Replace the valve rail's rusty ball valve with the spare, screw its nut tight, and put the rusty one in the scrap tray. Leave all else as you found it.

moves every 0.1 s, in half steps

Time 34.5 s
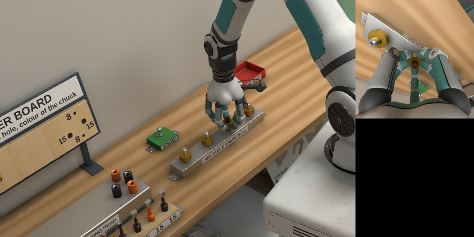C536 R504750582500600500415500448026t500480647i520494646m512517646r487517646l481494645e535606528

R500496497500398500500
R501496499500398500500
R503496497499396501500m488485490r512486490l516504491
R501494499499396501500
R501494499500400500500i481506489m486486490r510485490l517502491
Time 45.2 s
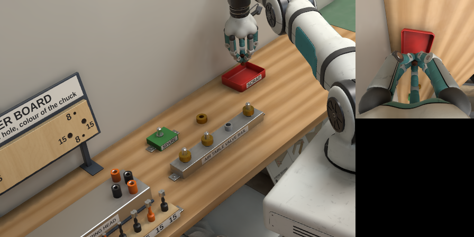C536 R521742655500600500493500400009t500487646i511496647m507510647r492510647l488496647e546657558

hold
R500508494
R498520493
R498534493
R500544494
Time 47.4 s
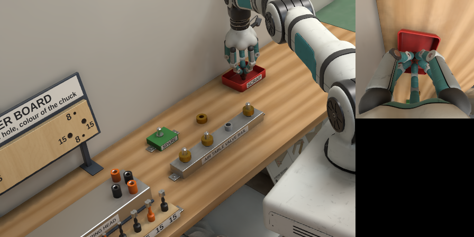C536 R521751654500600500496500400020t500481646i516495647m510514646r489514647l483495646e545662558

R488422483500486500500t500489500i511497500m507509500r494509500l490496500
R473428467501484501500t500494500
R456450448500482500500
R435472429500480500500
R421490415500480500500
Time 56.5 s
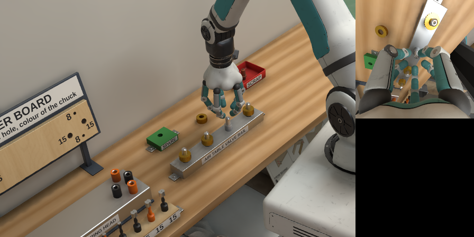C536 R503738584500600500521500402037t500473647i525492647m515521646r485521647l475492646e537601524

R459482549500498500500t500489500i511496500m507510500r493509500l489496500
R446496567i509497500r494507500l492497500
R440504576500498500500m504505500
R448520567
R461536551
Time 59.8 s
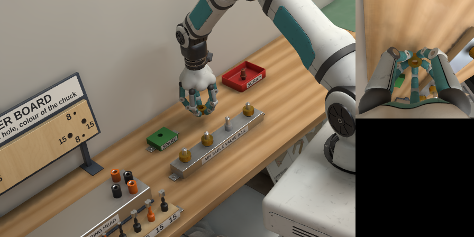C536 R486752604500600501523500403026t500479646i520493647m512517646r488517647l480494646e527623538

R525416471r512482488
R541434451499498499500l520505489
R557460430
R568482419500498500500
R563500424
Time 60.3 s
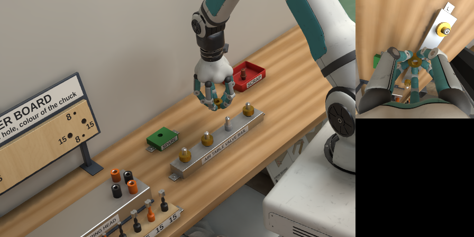C536 R498737590500600501524501403026t500479647i520493647m512517646r488517647l480494646e535604526

R548508443497498500500
R527514468
R511514488500498500500
hold
R501500499
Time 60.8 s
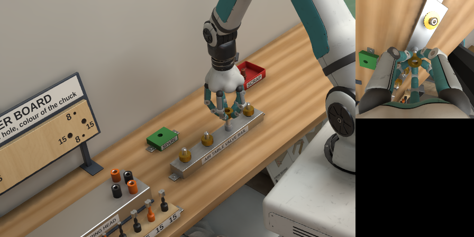C536 R504740581500600500526500403026t500479647i520493647m512517646r488517647l480494646e538600524

hold
hold
Ri480508488m490485490l520504489
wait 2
R501508499
R501518499
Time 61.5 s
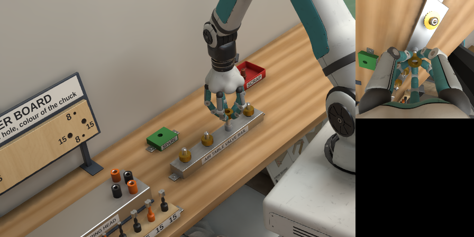C536 R504742581500600500526500403026t500479647i520493647m512517646r488516647l480494646e537601524

R500524500
R501524499
R503524497
R503522500
R503518500
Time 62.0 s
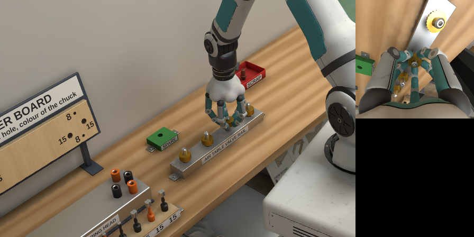C536 R504748582500600500526500403026t500479647i520493647m512517646r488516647l480494646e536605528

R501514499500502500500
R501508499500506500500
R501502499500514500500
R501502499500532500500
R503502500500550500500
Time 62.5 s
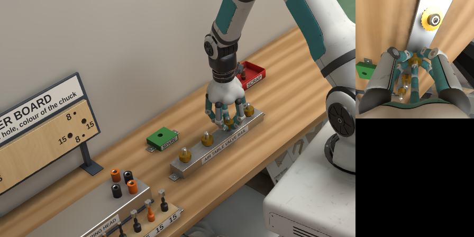C536 R504750582500600500508500400026t500480646i520493647m512517646r488517647l480494646e535606528

R503502500500576500500
R503502500500596500500
R501502499500604500500
R503502497500604500500i480508488m491484490r511481488
R503502497500604500500
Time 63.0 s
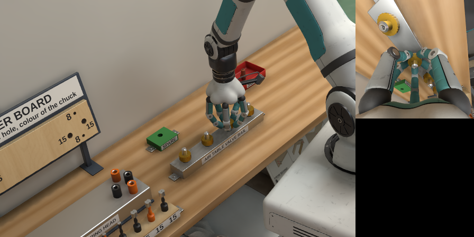C536 R504750582500600500428500431026t500479646i520493647m512517646r488517647l480494646e535606528

R501502499500602500500
R503502500500602500500
R503502500500604500500
R501502499500604500500
R501502499500602500500
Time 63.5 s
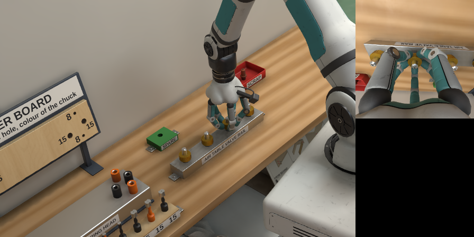C536 R504750582500600500401500511025t500479646i520493647m512517646r488516647l480493646e535606529

R501502499500602500500
R501502499500602500500
R501502499501602501500
R501502499501604501500
R501502499499604501500
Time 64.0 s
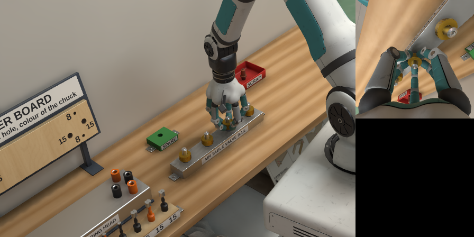C536 R504750582500600500460500592025t500479646i520493647m512517646r488516647l480493647e535606528

R501502499499602501500
R501502499500602500500
R501502499500604500500
R501502499500604500500
R501502499500602500500
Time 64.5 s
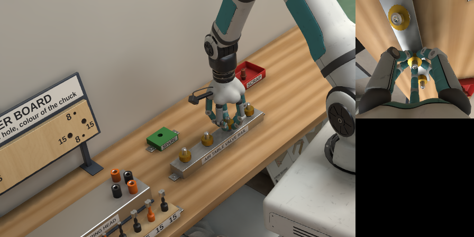C536 R504750582500600500544500590025t500479646i520493647m512517646r488516647l480493647e535606529

R501502499500602500500
R501502499500604500500
R501502499500604500500
R501502499501602499500
R501502499501602499500
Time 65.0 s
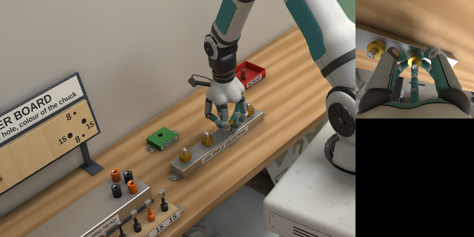C536 R504750582500600500600500506025t500479646i520493647m512517646r488516647l480494646e535606529

R501502499501602501500
R503502500501604501500
R503502500500604500500
R501502499500580500500
R501502499500538500500
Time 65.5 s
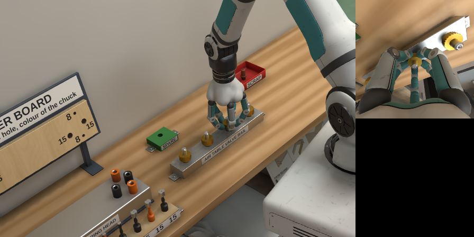C536 R504750582500600500572500430025t500479646i520493647m512517646r488516647l480494646e535606529

R503502500500510500500
hold
hold
R501498499
Ri480509488m491485491l520503489
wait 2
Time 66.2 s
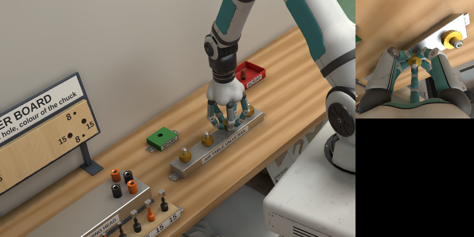C536 R504750582500600500571500429026t500479646i520494647m512517646r488516647l480493647e535606529

R503500500t500509496i487505493m495491495r507489494l513503494
R503502500t500502499i498501499m499498499r501498499l502501499
R503502500500498500500t500499500i501500500m501500500r500501500l499500500
R503502500500494500500
R501502499500480500500t500499500i501500500m501500500r500500499
R501502499500462500500m501501500r500500499l500500499
R501500499500434500500t500496499i504498499m502503499r498503499l497499499
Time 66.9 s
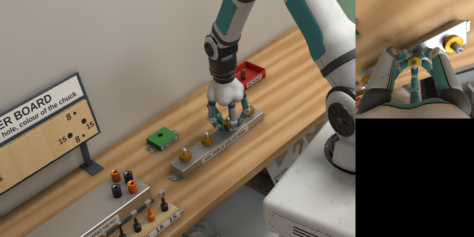C536 R504751582500600500581500441030t500477647i522493647m514519646r486518647l478493647e535606529

R503498500500410500500t500495499i505498499m503504499r497505499l495499499
R503498500500400500500t500496500i504498500m502503500r497505500l496499500
R501498499500398500500i502499500m501501501r499502500
R501498499500398500500
R501498499500398500500t500501500
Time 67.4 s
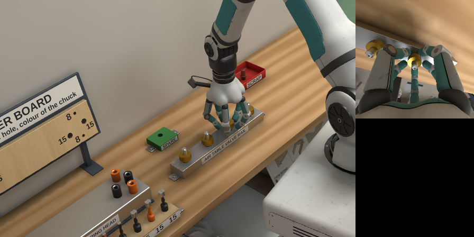C536 R504751582500600500598500519039t500472647i526491647m516522646r483522646l474492646e535606529

R501498499500398500500
R501498499500398500500
R501500499500398500500
R501500499500398500500
R501498499500398500500
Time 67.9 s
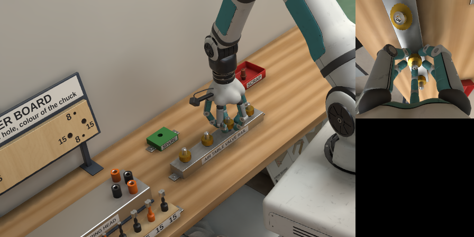C536 R504751582500600500531499595038t500473646i526491646m516522647r484522646l474492646e535606529

R501498499500398500500
R501498499500398500500
R503498500500398500500
R503498500500400500500
R501498499499400499500
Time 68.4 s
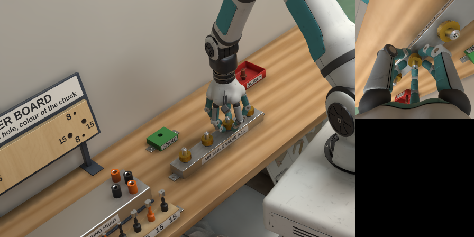C536 R504751582500600501440499580038t500473646i526491646m516522647r484522646l474492646e535606529

R501498499499398499500
R501500499500398500500
R501500499500398500500
R501498499500398500500
R500498500500398500500
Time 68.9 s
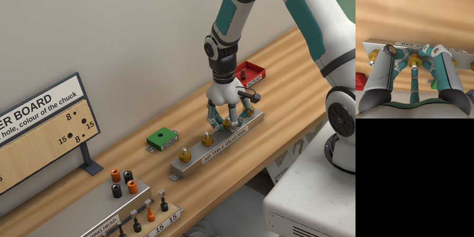C536 R504751581500600500400500495038t500473646i526491646m516522647r484522646l474492646e535606529

R501498499500398500500
R501498499500398500500
R501498499500400500500
R501498499500432500500
hold
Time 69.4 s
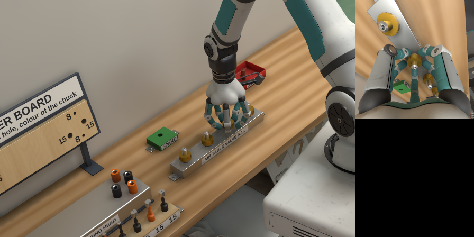C536 R504751581501600500439500421038t500473646i526491646m516522647r484522646l474492646e535606529

hold
hold
Rt500503500i498501500m499498500r501498500l502501500
Rt500505500i496502500m497496500r503497500l504501500
Rr503497500
R501498499500502500500t500505500i496502500m497496500r503496500l504501500
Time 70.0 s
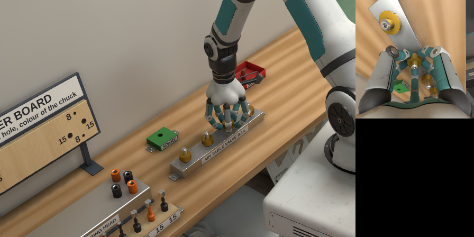C536 R504751581501600500440500420031t500477647i523493646m514519647r486520646l477492646e535606529

R501498499500506500500t500499500i495501500m497496500r503496500l504501500
R501498499500510500500t500499500m500499500r500499500l504502500
R501500499500528500500i495501500r499500500l499500500
R503500500501550501500t500507497i494502496m495493496r504493496l507502496
R503500500501574501500t500512495i487505492m490487492r509487492l514504492
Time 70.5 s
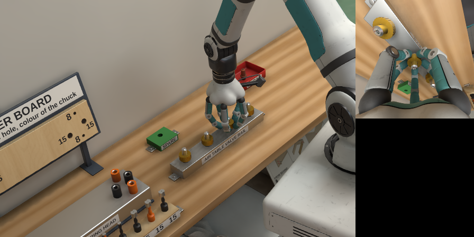C536 R504751581500600500424501436029t500477647i519493647m514517647r486519647l478494647e535606529

R500498500500594500500t500512495i487505492m490487492l515504492
R500498500500604500500t500511495i486506492m489486491r510486492l516504492
R501498501500606500500t500513494i483506490m487485489r511484490l519504490
R501498501500606500500t500513493i483507489m486484488r512484489
R503498500501604501500l519504490
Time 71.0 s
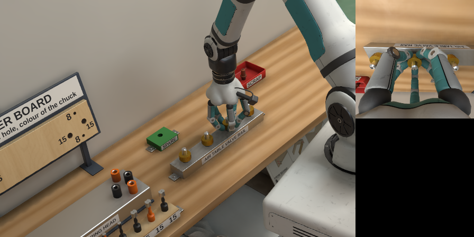C536 R504751581501600500403501525026t500480646i519493646m514516646r488517646l479495646e535606529

R503498500501604501500i483507490
R503498500500606500500
R503498500500606500500
R503498500500606500500
R503498500500606500500
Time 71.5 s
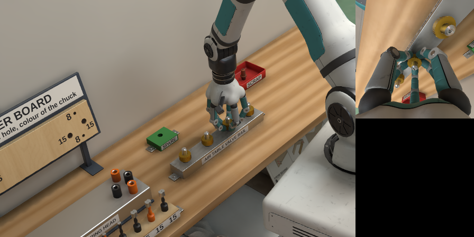C536 R504751581500600500468500595026t500480646i519493646m514516646r488518646l479495646e535606529

R503498500500606500500
R503498500500604500500
R504498498501604501500t500513493m485485488r511483489l519503490
R504498498501606501500
R504498498500606500500
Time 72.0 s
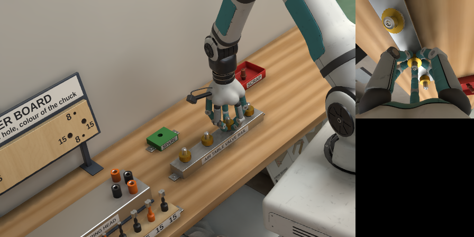C536 R504751582500600501562500578026t500480646i519493646m513516646r488517646l479494646e535606529

R504498498500606500500
R504498498500606500500
R503498497500606500500
R503498497500604500500
R503498497500604500500
